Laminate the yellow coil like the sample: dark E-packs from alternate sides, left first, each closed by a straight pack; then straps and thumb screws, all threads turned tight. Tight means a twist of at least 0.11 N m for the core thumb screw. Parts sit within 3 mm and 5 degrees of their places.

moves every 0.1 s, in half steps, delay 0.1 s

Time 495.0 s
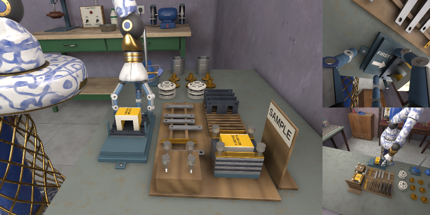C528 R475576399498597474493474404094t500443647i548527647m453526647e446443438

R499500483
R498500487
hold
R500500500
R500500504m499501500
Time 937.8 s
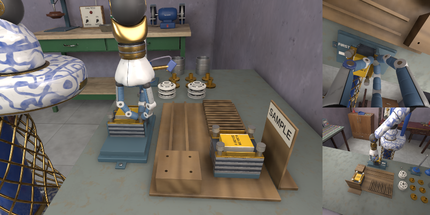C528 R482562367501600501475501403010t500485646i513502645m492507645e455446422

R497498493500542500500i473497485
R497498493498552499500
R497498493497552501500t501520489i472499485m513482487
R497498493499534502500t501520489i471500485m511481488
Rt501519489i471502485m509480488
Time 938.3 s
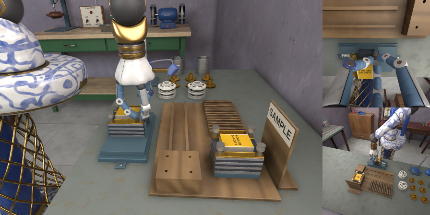C528 R482562368501600501441501420010t500485646i514500645m494508645e456449426

hold
R494498494498502499500t501519489i474504487m510478488
hold
Rt501519489i474506487m509477487
R494498494499504502500t501520489i473506487m509476487
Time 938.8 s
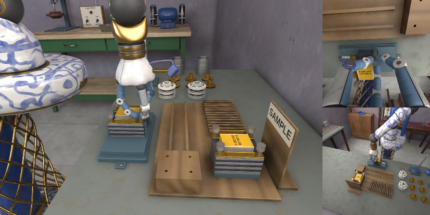C528 R482562367501600501440501420009t500485646i512500645m492508645e456448426

R493498496499520502500t501520489e504510509
R493498496500536500500t501521488i473506487m510476486e503512514
R492498497500542500500t501521488
R494498499499540502500t501521488m510476487
R498498496499526502500t501523487i490483489m512483488
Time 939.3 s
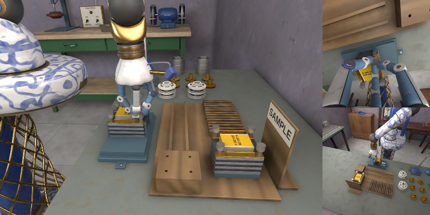C528 R482562368501600501420501440011t500486646i490509635m490491640e457451429

Rt501521489i501486498m520503491
R494498491t500517491i505490501m518505493
R494498491498502499500t500516492i504493502m516506495
Rt500514493i506494502m514507496
Rt500512495i508495504m511508498
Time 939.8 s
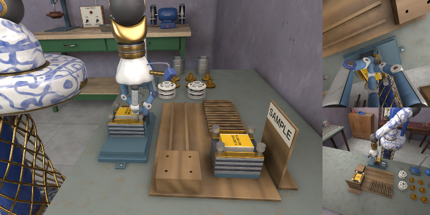C528 R482562368501600501418502443009t500486646i491504636m491491641e457451429

Rt500511495i508498504m508507499
Rt500506497i512500506m504509501
R496500491t500498498i520505508m495514503
Rt500492500i526508510m489517505
Rt500493500i527509510m488517505
Rt500495500i525507507m492512503
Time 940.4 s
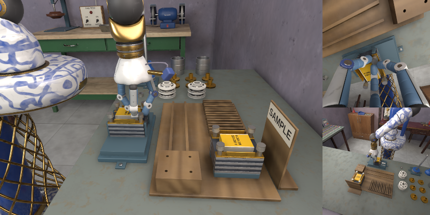C528 R481561367501600500417501444017t500479647i508510643m485504645e457451429

Ri510501502m497506501
Rt500499500i502499500m498505501
Rt500501500
Rt500501500m499500500
Ri499499500
Rm500499500
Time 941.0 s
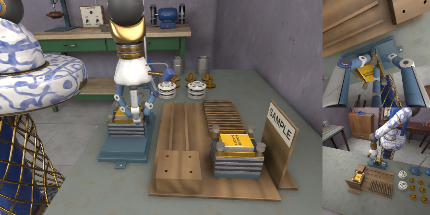C528 R481562367501600500417501444032t500476647i521512647m480512646e457451429

R500498500
R500492500
R500484504500496500500
R501476517500480500500
R505468534500458500500
R507478556499434502500
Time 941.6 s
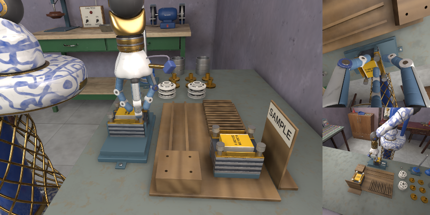C528 R482556371501600500428501431031t500476647i521512647m480512647e452446431

R509492572499420502500e465476530
R509504562500430500500e475486522
R505510541500452500500
R503508518500476500500
hold
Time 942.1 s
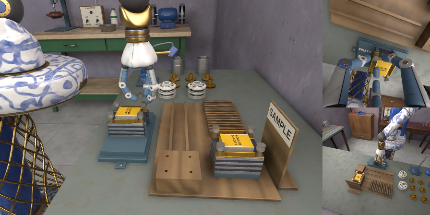C528 R484557384500600500472500404031t500476647i521512647m480512647e447443436

R500500500
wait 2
R501504498t500501499i498499499m501499499
R501510498t500508497i490494496m509495496
R501514498t500502500i498499500m502499500
R500514500t500505498i493496497m507496497
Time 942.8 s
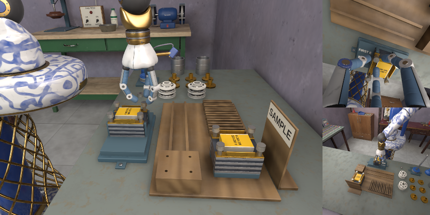C528 R484558384501600500473500404027t500478646i518511646m481511646e447443435

R500512500t500513494i484491490m516491491
R500512500t500502501i499500501m501499501
R500508500t500504503i506503504m496502504
R500506500t500497501i500501501m500501501
R500506500t500500499i497498499m503499499
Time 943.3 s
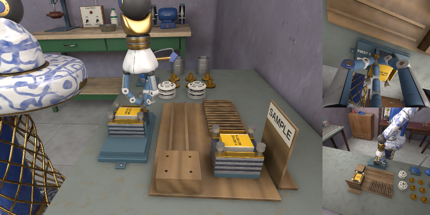C528 R484561384501600500473500404016t500485646i515508646m486508646e449445435

R498502499500502500500t500504497i490494496m509495496
R500500500500504500500t500506498i491495497
R500500500500510500500t500507498i491495496m508495496
R500500500500526500500i490495496m509495496
R500500500502546501500t500507497i489494494m511494495
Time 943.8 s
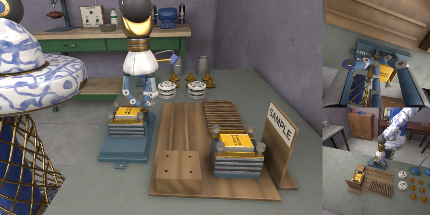C528 R484562384501600500469500405011t500486645i512506645m488507645e449445435

R500500500502562501500t500508496i488494493m511494494
R500500500499574502500t500509496i487493493m512493493e506524528
R500502500499578502500t500510495i486493492m513492492
R500500500500576500500t500511495i485493492m514492492
R500500500500572500500i484492491m515491491
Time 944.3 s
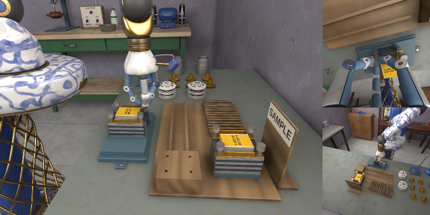C528 R484562384500600500417500445010t500486645i511506645m489506645e451451441

R500500500499566502500t500512494i483491490m516491490e503522521
R500500500499552502500t500513493i482491489m517490489
R500500500500536500500i481490488m518490489
R500500500500518500500t500514492i480490487m519489487
R500500500500506500500t500515492i479489486m520489487
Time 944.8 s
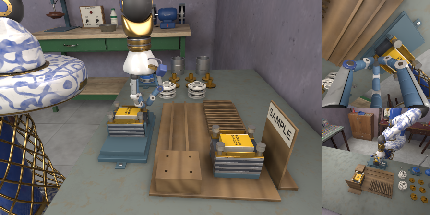C528 R484562384500600500400500490010t500487645i511506645m489506645e452454444

Rt500516491i479489485m521488486
Ri478488484m522488485
Rt500513493i482491489m517490489
R500498500500502500500t500504498i494497497m506497497
R500496500500504500500t500499500i501500500m499500500
R500496500500504500500t500499500i501501500m499501500
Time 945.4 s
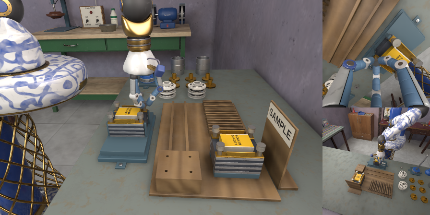C528 R484562384500600500400500492010t500487645i511506645m489507645e451454444

Rt500498500i501501500m499501500
R500498500500482500500t500498500i501501500m498501500
R500498500500454500500i501501499
R500500500501426498500e498484485
R500500500501404498500
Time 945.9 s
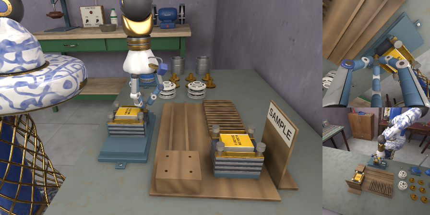C528 R484561384500600500404500471017t500483645i514508645m486508645e451452442

R500500500500396500500i502501501m499500500
R500500500498400499500t500499500m499501500
R500500500501416498500t500498501m498501501
R500500500501440498500t500500501i500500501m500500501e496486483
R500500500500470500500t500503501i497499501m502498501
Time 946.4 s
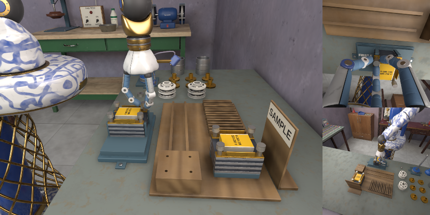C528 R484561384500600500456500410019t500482646i515509646m485509646e450446436

R500502500500490500500m503498501
R500502500500500500500t500505500i496498500m504498500
R498502499500504500500t500505500i496497500m505498500
R500502500500506500500t500506497i492495495m509495495
R500500500500510500500t500513492i481489488m518490488
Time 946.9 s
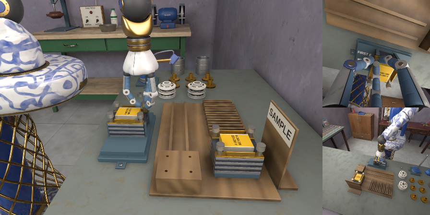C528 R484562384501600500468500405012t500486647i513507647m488507647e450445435

R500500500500526500500t500521486i473485478m527484478
R500500500500546500500t500521486i472485478m527484478
R500498500500562500500t500522486i471484477m528483477
R500498500499572502500t500522486i471484477e506522525
R500498500499578502500m528483477
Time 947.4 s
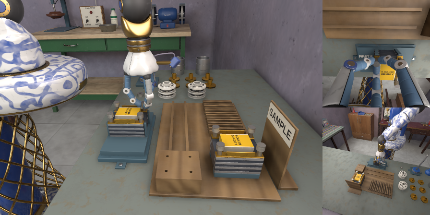C528 R484562384501600500439500421009t500488645i511506646m489506646e450447437

R500498500500580500500
R498498499502574501500e504522519
R498498499502564501500
R500498500499550502500
R498498499499536502500
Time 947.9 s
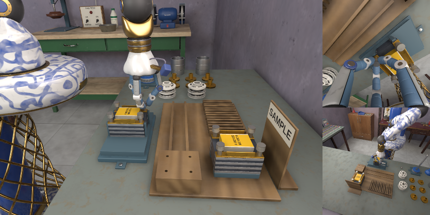C528 R484562384500600500401500483009t500488645i511506646m489506646e452454444

R498498499500518500500
hold
Ri470485477
hold
R500496500500500500500t500517490i476489484m522486484
R500494500500502500500t500506497i491496496m508495496
R498494499500504500500t500499500i501500500m499500500
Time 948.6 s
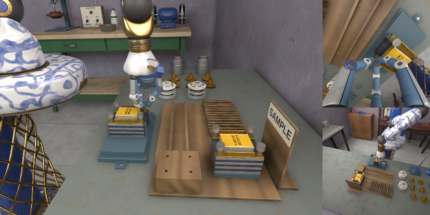C528 R484562384500600500400500495009t500488645i512506646m489507646e452455444

R498494499500506500500t500499500m499500500
R500494500500502500500t500499499i501501499m499501499
R500498500500480500500t500499499i501501499m499501499
R500500500500454500500t500497499i503502499m498502499
R500500500500424500500t500497500i503502500e497482486
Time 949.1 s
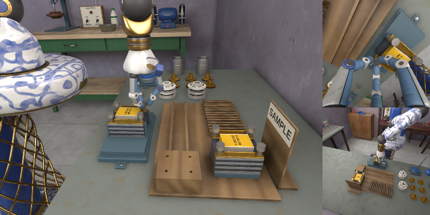C528 R484561384500600500400500492014t500485645i514507646m487508646e451454444

R500500500501402498500t500498500i502501500
R500500500501392498500t500499501i501501501m498501501
R498498499501394498500t500498501i501501501m498501501e493474474
R500498500499412497500i501502501
R500500500501440498500t500501501i498500501m501499501
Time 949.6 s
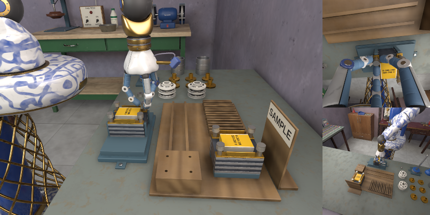C528 R484561384500600500443500418021t500482646i517509646m484510646e450447437

R500502500500470500500t500504500i496499500m503497500
R500502500500490500500t500504500i496498500m504497500
Rt500505500i495497500m504497500
R500504500500504500500t500504500i496497500m504498500
R500502500500506500500t500502500i498499500m501500500
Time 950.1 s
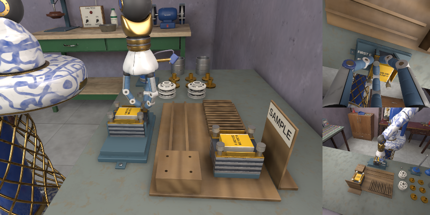C528 R484562384501600500469500405014t500485647i513508647m487507647e450445435

R500500500500510500500t500508495i488493492m513493492
R500500500500526500500t500517489i477487483m524487483
R500500500499546502500i477487483
R500498500499562502500t500516491i479489485m521487485
R500498500500574500500i478489485e504522524
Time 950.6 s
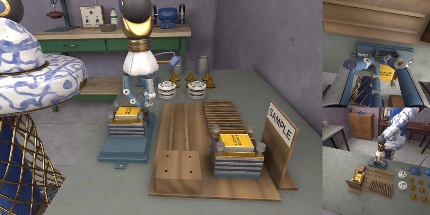C528 R484562384500600500445500417009t500488645i512506646m490507646e450448438

R500498500500578500500t500517491i476489484m522486484
R500498500500576500500t500519489i474487481m524484481
R500498500500572500500t500518489i475488482m523485482
R500498500499566502500t500515491i478490485m520486485e506522518
R500498500501552503500i477490485
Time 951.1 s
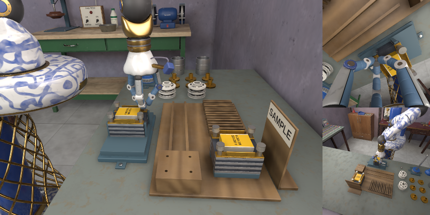C528 R484562384500600500404500473009t500488645i512505646m490507645e451453443

R501498498500536500500i477491485m519485486
R499498497500518500500
R498498499500506500500t500516490i475490483m520484484
Rt500519489i472489481m523482482
Rt500521487i469488477m525481478
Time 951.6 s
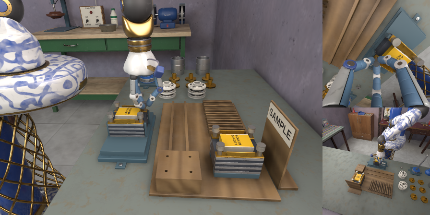C528 R484562384500600500400500495009t500488645i512505646m490507645e452454444

Rt500522486i468487476m526480477
hold
R499496497
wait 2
R499494497500502500500t500512494i482493490m514489490
R499492497500506500500t500501500i499500500m501500500
R499492497500506500500t500499500i501500500m499500500
R498494499500502500500t500499500i501501500m499500500
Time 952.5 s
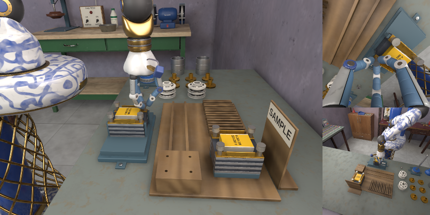C528 R484562384500600500400500498012t500486646i513505647m489508646e452454444

R498496499500482500500t500499499i501501499m499500499
R500498500500454500500t500498499i502502500m499501499e497490493
R500500500501424498500t500498499i503502500m498501499
R500500500499400497500i502501500
R500500500499392497500i502501500m498501500e491472476
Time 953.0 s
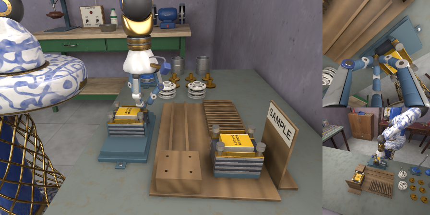C528 R484561384500600500410500456018t500483645i515507646m486509646e451450440

R499498502500394500500t500499501i502502500m498501501
R500500500500414500500t500498501m497501501
R501500498501440498500t500500502i498500501m500499501
R500500500501468498500t500503501i496499501m503497501
Rt500504500m504497500
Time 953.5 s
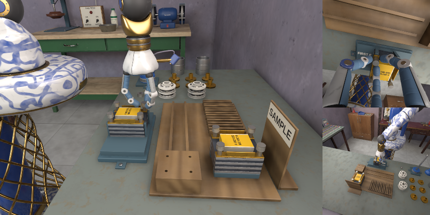C528 R484561384501600500468500405021t500481647i516509647m484510647e449445434

R500502500t500506500i495498500m505497500
R500504500500502500500t500502499i498499499m502499499
R500502500500504500500t500508496i489494494m510494494
Rt500518490i478488485m521487486
R500502500500504500500t500525484i470483475m530482476
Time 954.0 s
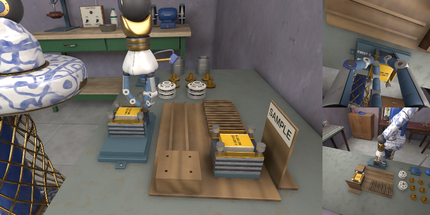C528 R484562384501600500468500405011t500486646i512507646m489507646e449445434

R500500500500506500500i471483476
Rm528483477
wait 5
R500500500
hold
hold
R500500500500526500500e503512514
